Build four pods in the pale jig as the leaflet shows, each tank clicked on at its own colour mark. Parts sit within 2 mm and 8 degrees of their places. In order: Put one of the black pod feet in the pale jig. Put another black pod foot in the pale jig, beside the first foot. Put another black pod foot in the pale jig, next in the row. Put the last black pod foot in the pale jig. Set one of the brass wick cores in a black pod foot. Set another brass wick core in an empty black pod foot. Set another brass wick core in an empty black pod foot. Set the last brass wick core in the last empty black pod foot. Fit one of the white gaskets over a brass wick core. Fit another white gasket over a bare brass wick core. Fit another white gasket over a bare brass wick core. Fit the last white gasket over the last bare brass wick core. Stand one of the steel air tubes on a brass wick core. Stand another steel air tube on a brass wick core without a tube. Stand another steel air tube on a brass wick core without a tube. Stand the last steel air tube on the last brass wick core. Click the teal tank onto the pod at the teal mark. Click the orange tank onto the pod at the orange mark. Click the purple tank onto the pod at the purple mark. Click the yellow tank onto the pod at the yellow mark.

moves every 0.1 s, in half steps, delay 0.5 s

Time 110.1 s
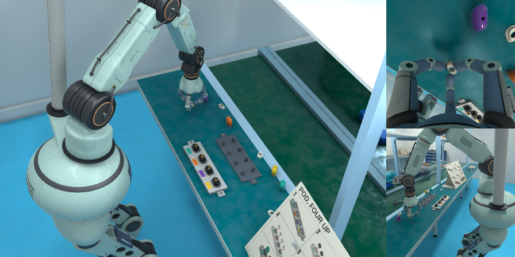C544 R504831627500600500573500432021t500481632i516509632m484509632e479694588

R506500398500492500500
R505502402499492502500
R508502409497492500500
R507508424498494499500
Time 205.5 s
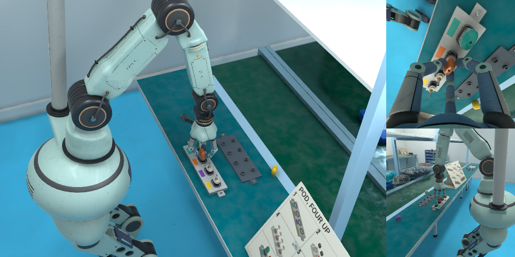C544 R515827558500600500593500538021t500482647i516509646m483509646e490681551

R500510500m511491494
R500510500
R498512499
R498514499
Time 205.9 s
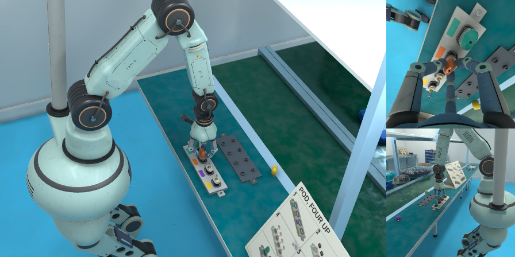C544 R515827558500600500593500538020t500482646i516509646m484509646e490681552

R498514499
R500514500
Rt500511496i488493495m512492494
hold
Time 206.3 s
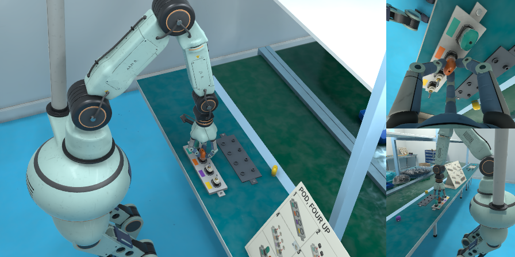C544 R515828558500600500593500538020t500483646i516509645m484509646e491682552

hold
hold
hold
hold
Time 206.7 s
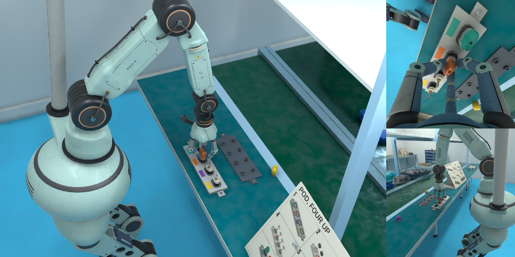C544 R515828558500600500593500538019t500483645i516510645m485510646e491682552

R498506499
R498500499i489491494
R498496499
R500494500
R500494500
R500496500
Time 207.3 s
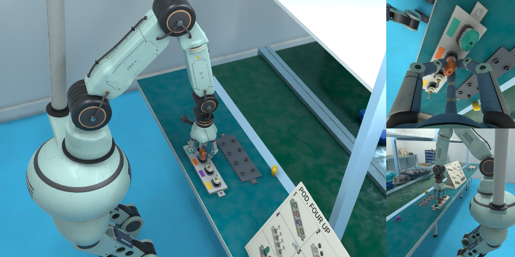C544 R515828558500600500593500538019t500483646i514511645m486510645e491682552

R500498500i490491494
hold
hold
hold
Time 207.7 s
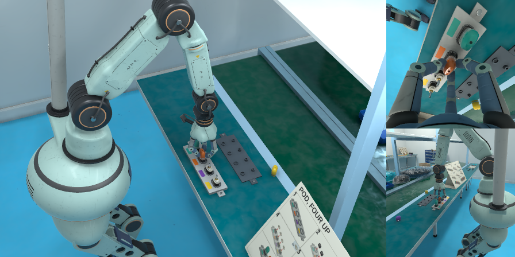C544 R515827558500600500593500538019t500482647i515510645m486510646e490681552

R500502500
R500504500
R500504500t500512494i490491494m509491494
R500504500
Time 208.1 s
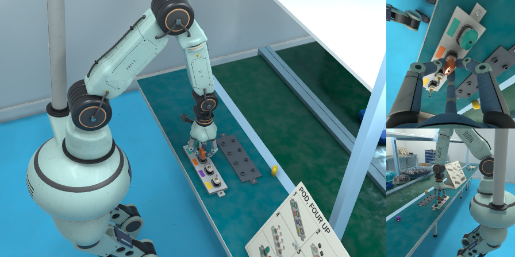C544 R515827558500600500593500538019t500482647i515510645m486510646e490681551

hold
hold
hold
Rt500512495i491491495m509492495
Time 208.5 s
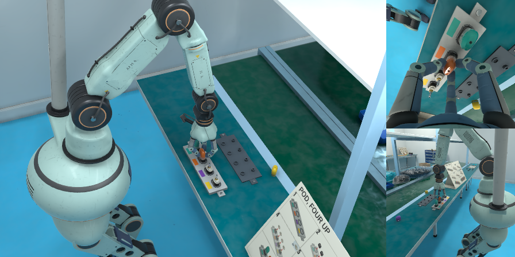C544 R515827558500600500593500538019t500482647i515510645m486510646e490681552

Rt500506498i495495498m504496498
Rt500499500i500501500m499500500
Rt500498500i502501500m498501500
Rt500496500i504502500m497502500
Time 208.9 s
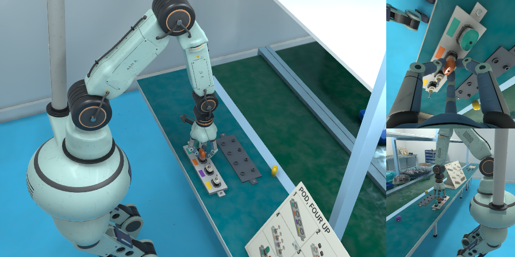C544 R515828558500600500593500538019t500482646i515510645m486509646e490681552

Rt500493500i506503500m494503500
hold
hold
Rt500499500i502500501m498501501
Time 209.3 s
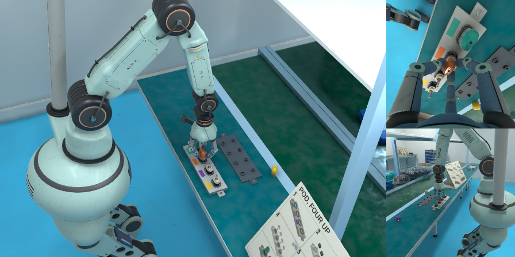C544 R515828558500600500593500538022t500480647i516510646m484510646e490681552

R500494500
R500484500m499500500
R500472500
R500462500
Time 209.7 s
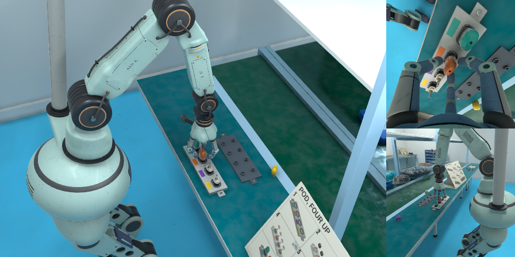C544 R515828558500600500593500538035t500474647i521513646m479513646e490681552

R500464503
R500474510500502500500
R501486528500504500500
R503496551500506500500
